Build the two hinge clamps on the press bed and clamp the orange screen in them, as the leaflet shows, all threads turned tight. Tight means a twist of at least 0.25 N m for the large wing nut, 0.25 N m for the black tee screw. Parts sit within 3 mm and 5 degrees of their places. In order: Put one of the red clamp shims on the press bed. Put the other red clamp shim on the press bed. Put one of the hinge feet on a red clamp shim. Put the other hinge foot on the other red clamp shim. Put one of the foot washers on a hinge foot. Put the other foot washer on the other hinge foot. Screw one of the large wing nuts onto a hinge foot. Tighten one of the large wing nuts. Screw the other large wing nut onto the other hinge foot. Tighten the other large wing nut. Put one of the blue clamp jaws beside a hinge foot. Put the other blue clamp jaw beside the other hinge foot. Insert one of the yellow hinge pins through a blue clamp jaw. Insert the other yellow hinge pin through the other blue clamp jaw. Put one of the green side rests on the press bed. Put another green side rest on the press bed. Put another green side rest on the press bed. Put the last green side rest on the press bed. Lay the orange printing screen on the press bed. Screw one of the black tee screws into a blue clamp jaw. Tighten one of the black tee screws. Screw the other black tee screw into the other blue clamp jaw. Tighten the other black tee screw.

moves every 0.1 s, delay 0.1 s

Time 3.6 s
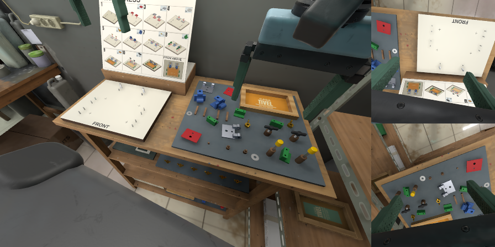C549 R538543296500600500409500542110e597510253 L453525344500600500409500541110e399485290 E524549

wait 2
L499499501501500500500
L498498502503500500500
L497497504505501500500
L496496506506501500500
L496494507508502500500e495497492
L495492508510502500500e494495489
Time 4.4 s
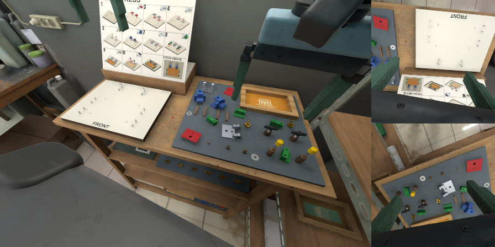C549 R538543296500600500409500542110e597510253 L451524345500600507409497542110e397485289 E524549

L493490509512502500500e492496488
L492489511514503501500e491497487
L491486512516504501500e490498485
L491483513517505501500e488498484
L490480512519505501500e487499483
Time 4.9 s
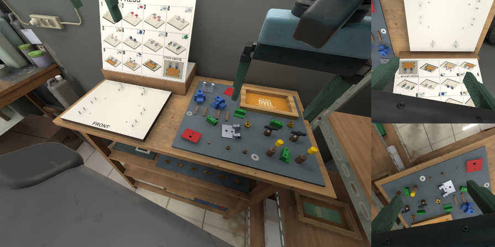C549 R538543296500600500409500542110e597510253 L448518351500595530412486544110e393483282 E524549

L490477512520506501500e486499481
L490474511521507502500e486500480
L491471511523508504500e485500479
L492470509525509505500e485502478
L494469507526511507500e485502476
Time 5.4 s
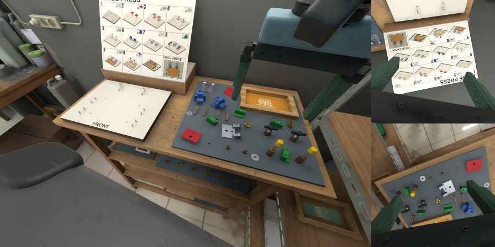C549 R538544296500600500409500542110e597510253 L442505357503577563418465546110e386483272 E524549

L496470505527513509500e486502474
L500473502527515512500e487502473
L503476497526516515500e488504473
L505479494526518516500e487506474
L504479492526519515500e483511475
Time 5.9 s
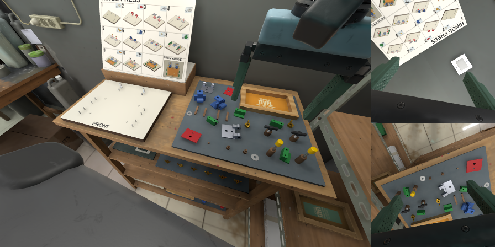C549 R538543296500600500409500542110e597510253 L441490359511540591440430539110e379484259 E524549

L500477491526519514500e480518480
L496474491527519514500e476527486
L493472491529519514500e474534493
L492474490531518514500e474540499
L495479487533518515500
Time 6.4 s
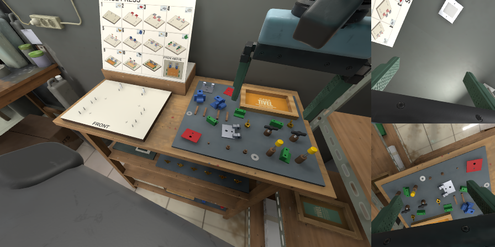C549 R538544296500600500409500542110e597510253 L440477354539499592473404510110e367495249 E524549

L501486483534517517500
L507493479534516518500
L514501476535516518500
L520509472536517519500
L526517469536517520500e496535525
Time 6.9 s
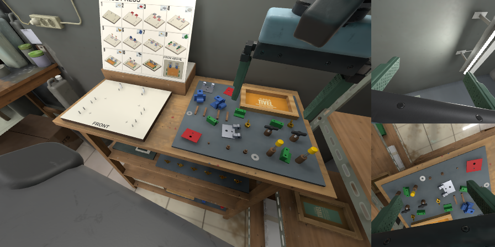C549 R538543296500600500409500542110e597510253 L442471344571467563499411454110e357518255 E524549

L530524467537517521500e500531528
L533531465538518521500e504527531
L533537465537518521500e507524532
L533543466537519521500e509520533
L531547467537520521500e512514533
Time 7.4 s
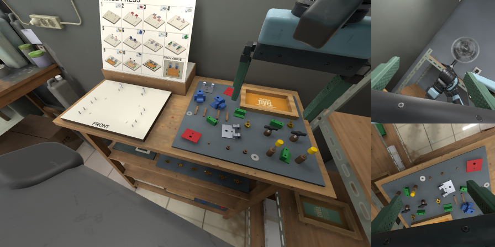C549 R538544296500600500409500542110e597510253 L458485326596473513502463407110e358534270 E524549

L527550470537520521500
L523553473536521521500
Re499500500 L518553478534521521500e517501530
L512553483533521521500e518496527
Re500500500 L507554487535522523500e519491526
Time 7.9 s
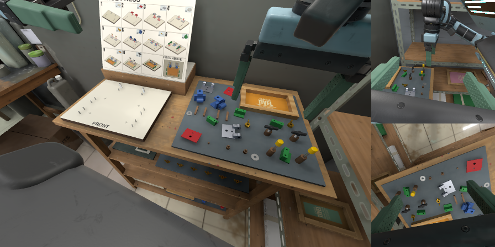C549 R538543296500600500409500542110e597510253 L472511311595516473469522407110e365539286 E524549

L502551494532521523500e519490524
L497542501528519521500e518487520
L493537505526519521500e518486519
L489531508523517521500e517485516
L487526511521515521500e517484514
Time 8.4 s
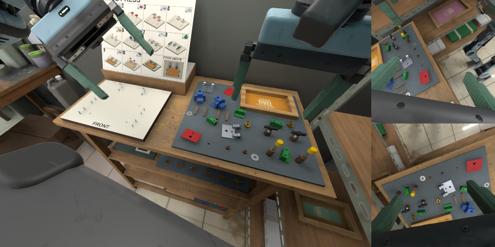C549 R538543296500600500409500542110e597510253 L472536309564568466426544449110e374533298 E524549

L486520513520514520500e515483511
L485515514517513519500e514483509
L484510515515511518500e511486507
L485506514513509516500e511487506
L487503513512508514500e510486504
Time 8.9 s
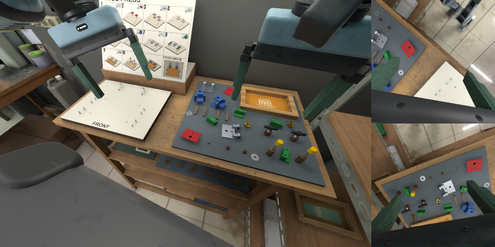C549 R538543296500600500409500542110e597510253 L464547316527595482404524483110e382525304 E524549

L488501512510507513500e508488503
L490500510508505511500e507492503
L491499508506504509500e506493502
L493498506505503507500e504494501
L496498504503502504500e502495500
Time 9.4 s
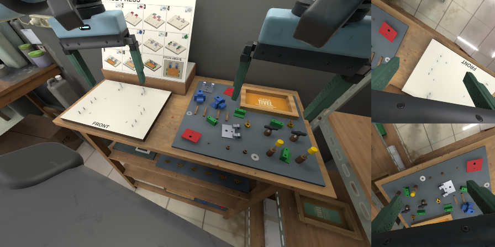C549 R538543296500600500409500542110e597510253 L458547322504600497400504497110e386519305 E524549

L498500501501501502500
hold
L500500500
hold
hold
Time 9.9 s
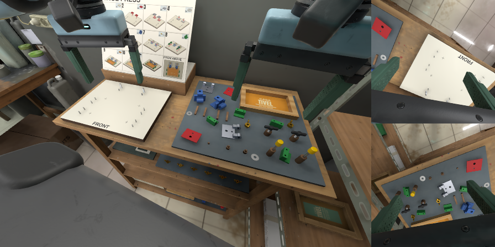C549 R538544296500600500409500542110e597510253 L457547323500600500400500499110e387518305 E524549

hold
B501503502
B502508504
B504512506
B505516507
B506519509
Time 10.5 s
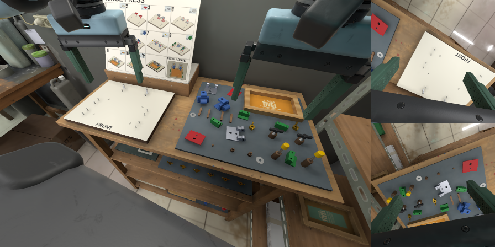C549 R538543296500600500409500542110e598510252 L457547323500600500400500499110e388518305 E524549

B507523511
B509526513
B510529515
B510531516
B510534517
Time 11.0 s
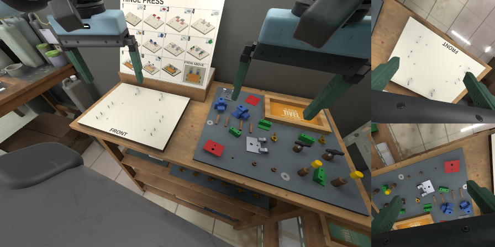C549 R538544296500600500409500542110e598510251 L457547323500600500400500499110e389518305 E524549

B511536518
B511537518
B512538519
B512539519
B512539519
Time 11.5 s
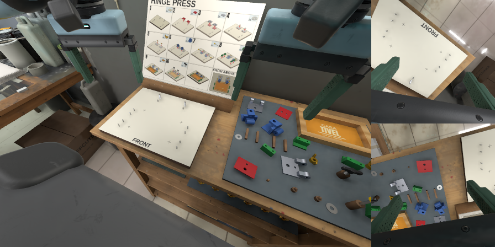C549 R538544296500600500409500542110e599510250 L457547323500600500400500499110e389518305 E524549

B512539519
B512538519
B511536518
B511535518
B510532517
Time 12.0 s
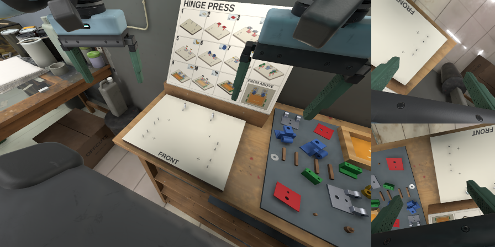C549 R538544296500600500409501542110e599510251 L457547323500600500400500499110e389518305 E524549

B509530515
B509528513
B508524512
B507521511
B505517509
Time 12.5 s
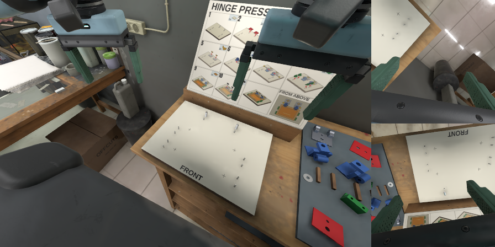C549 R538544296500600500409501542110e598510251 L457547323500600500400500499110e388518305 E524549

B504513506
B503509504
B502505502
hold
hold
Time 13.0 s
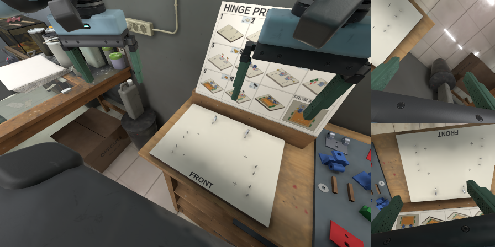C549 R538544296500600500409501542110e597510252 L457547323500600500400500499110e387518305 E524549

hold
hold
hold
E494500
E472499
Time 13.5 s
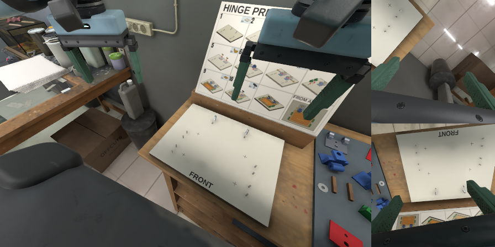C549 R538544296500600500409500541110e597510253 L457547323500600500400500499110e387518305 E524549

E440498
E405498
E380497
E369497
E375497
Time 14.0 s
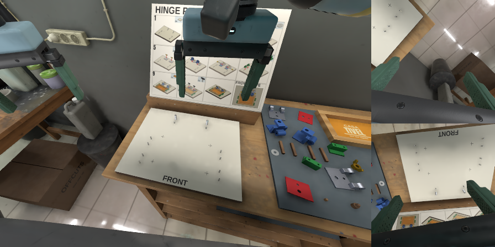C549 R508544305500600500400500502110e579510289 L423547298500600500409500459110e366518254 E501549

E397497
E432498
hold
hold
hold
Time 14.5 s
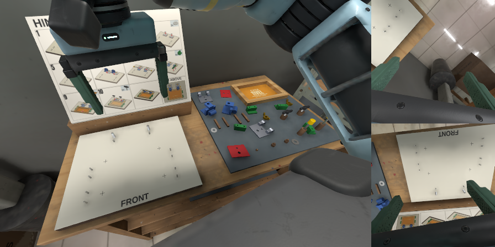C548 R475544302500600500409500459110e546510318 L401547259500600500435500424110e368518194 E476548

hold
hold
hold
R504502501500507500500e508494499
R510504502501515500495e517486497
R519507503502526501500e523489499
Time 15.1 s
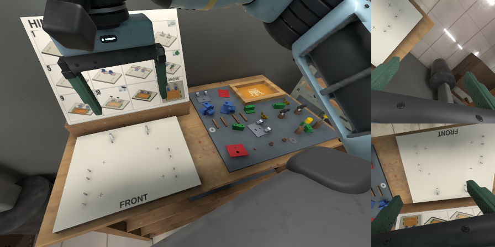C548 R475545302501600500406501465110e546509318 L401547258500600500436500424110e368518193 E475548

R525511504502536501495e528494501
R529516506503543500500e530496501
R530518506503545499496e529497500
R531520505503546499500e529497499
R532522505502546499496
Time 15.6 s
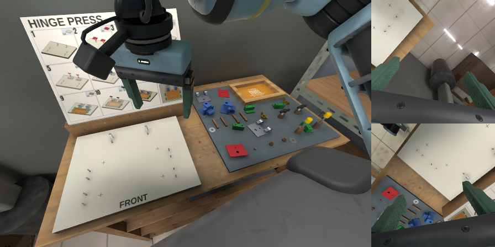C548 R489552304502600505406501535097e561505318 L401547258500600500436500424110e368518193 E475548

R533522505502547498500
R532522504502547498496
R532521504502546497500e524501497
R532522504501546497496e525501496
R532522503501546497500e525503496
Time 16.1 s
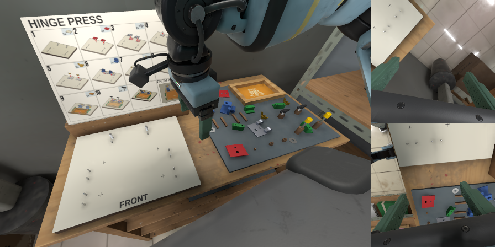C548 R507564306511599504465500594085e575506317 L401547258500600500436500424110e368518193 E475548

R532522503500546497496e526508497
R531521503500546497500e528511497
R531521503499546497495e530519498
R531522503498546497500e532523497
R531522503498546497500
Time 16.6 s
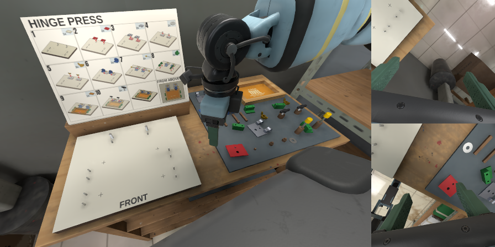C548 R524576307514599492549500587076e590512316 L401547258500600500436500424110e368518193 E475548

R529523503498545498500
R528524503498544498500
R526524502498541498500
R522522502498536499497
R516517502498527500500
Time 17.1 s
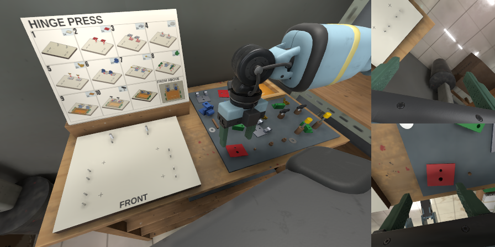C548 R539589309506598479597500525076e609524310 L401547258500600500436500424110e368519193 E475548

R511512502499518500500
R505506501
R501502500500502499500
hold
R500500500500500500500
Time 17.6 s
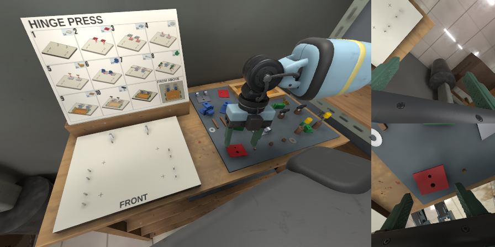C548 R542593309501597477600499503073e616529306 L401547258500600500436500424110e368519193 E475548

hold
hold
hold
R500504500500498500500
R500508500500496500500
R500513500500494500500
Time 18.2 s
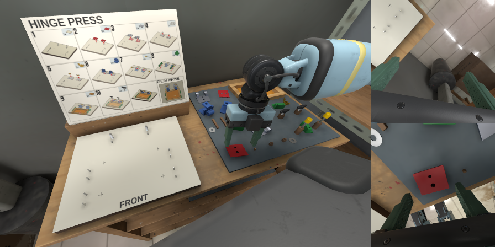C548 R543594309501597477600500504073e616529306 L401547258500600500436500424110e368519193 E475548

R499516501500494500500
R499515501500495500500
R500512500
R500509500
R500506500
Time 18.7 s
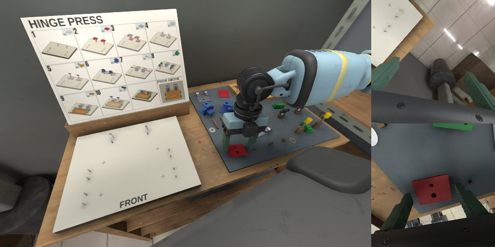C548 R542601309503597477599499513073e614531308 L401547258500600500436500424110e368519193 E475548

hold
hold
hold
R500500500500500500460
R500500500500500500460
R500500500500500500460
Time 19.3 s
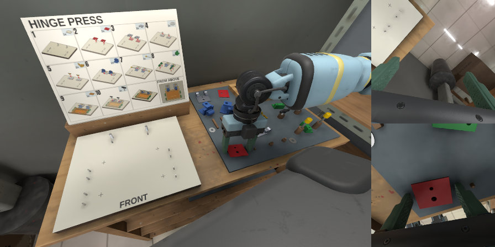C548 R542602309503597477599500512070e614532308 L401547258500600500436500424110e368519193 E475548

R500500500500500500490
R500500500500500500490
R500500500500500500490
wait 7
R500493500
R499486500500499500500
R493486500501493500500
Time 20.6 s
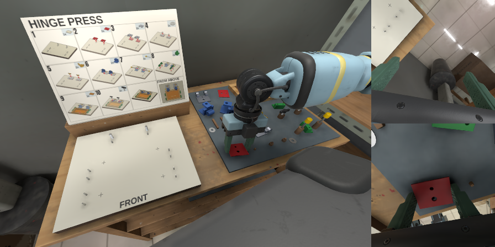C548 R542600309503597477599500513058e614532308 L401547258500600500436500424110e368519193 E475548

R485489501501486500500
R473489503501475500500
R462487504502465501500
R456489504503459501500e447484524
R454492504503457502500e445486520
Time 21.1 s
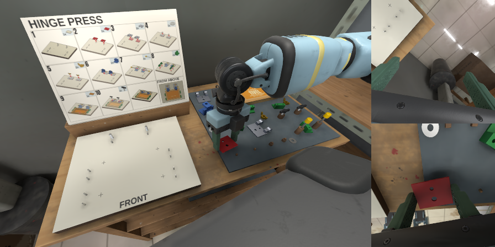C548 R529594311512598483585500553058e601526315 L401547258500600500436500424110e368518193 E475548

R452494505502457503500e447489515
R451496505502456503500
R452497505501456503500
R451497505501456504500
R451497505500456504500e457502503
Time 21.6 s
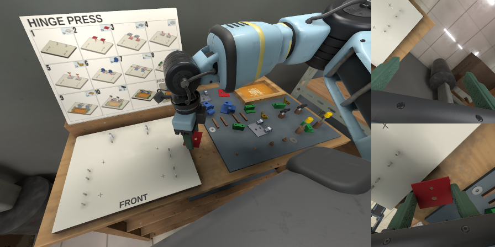C548 R503590313515599497519500598058e572521323 L401547258500600500436500424110e368518193 E475548

R451497504500456503500e457500500
R451497504500456503500e460501498
R450498504499456503500
R450496504498456503500
R451497503498456503500
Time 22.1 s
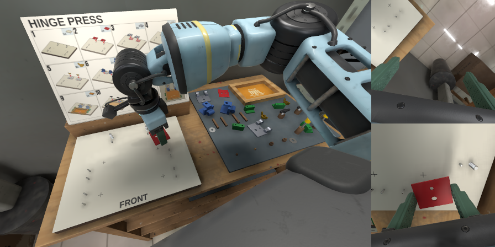C548 R476589316508600505441501581058e549523323 L401547258500600500436500424110e368518193 E475548

R451497503498456503500
R451498503497456502500
R453500503497458501500
R457502503498461501500
R462506502498465501500
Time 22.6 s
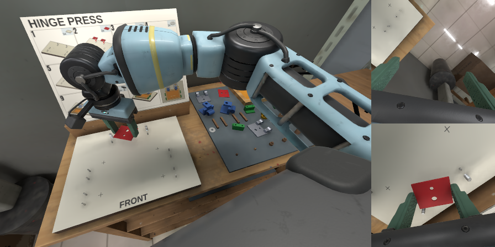C548 R451588317502600503401501514058e528529318 L401547258500600500436500424110e368518193 E475548

R467508502498470501500
R476508502499478500500
R485505502500486500500
R493502501500493500500
hold
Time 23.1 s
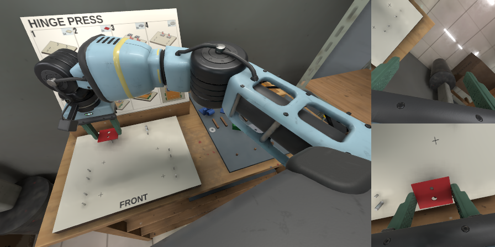C548 R437592318501600500404501471058e514534310 L401547258500600500436500424110e368518193 E475548

hold
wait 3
R500502501
R500504501
R500504501
R500504501
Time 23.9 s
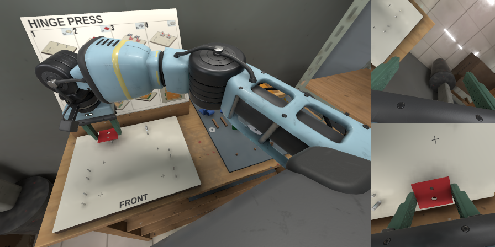C548 R437593318501600500404501471058e513535310 L401547258500600500436500424110e368518193 E475548

R500505501
R500505500
R500505500
R500506500
R500507500
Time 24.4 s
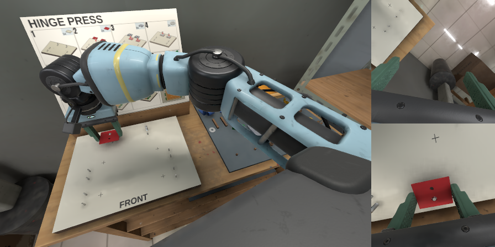C548 R437595319501600500404501471058e513536310 L401547258500600500436500424110e368518193 E475548

R500506500
R500506500
R500505500
R500505500
R500505500
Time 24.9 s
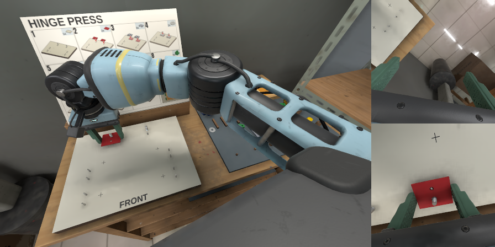C548 R437598319501600500404501471058e513538310 L401547258500600500436500424110e368518193 E475548

R500505500
R500504500
hold
R500502499500499500500
hold
R500500500500500500500
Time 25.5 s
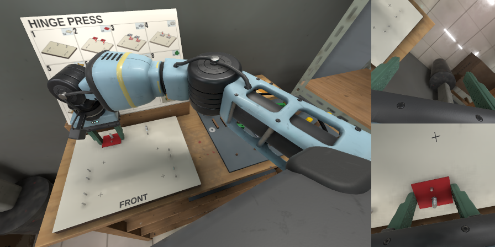C548 R437600319500600501404501471058e513539310 L401547258500600500436500424110e368518193 E475548

hold
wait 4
R500500500500500500510
R501500500
hold
hold
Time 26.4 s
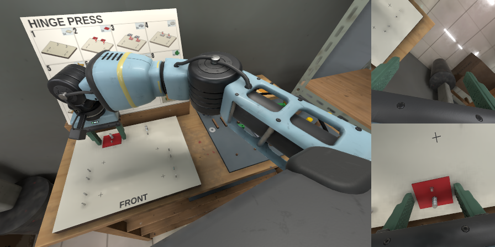C548 R437600319500600501404501471068e513539310 L401547258500600500436500424110e368518193 E475548

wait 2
R500493500
R500486500
R500483500
R501484500
R506481502
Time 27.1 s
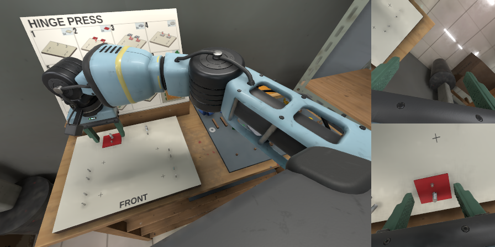C548 R437595319500600501404501471068e513536310 L401547258500600500436500424110e368518193 E475548

R514477506500501500500
R529481512500503500500
R544489517500504500500
R554494521499504500500
R558497523499504500497
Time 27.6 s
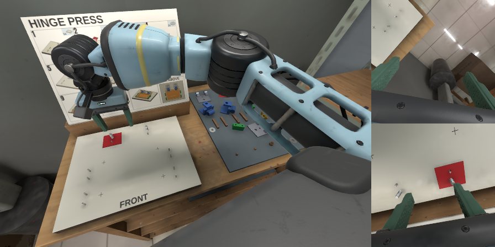C548 R449586324500600501403500474068e526531317 L401547258500600500436500424110e368518193 E475548

R560499523499505499500
R561499522500505499500e559496512
R561499521500505500500
R562499520500505500497
R561500519499504499500
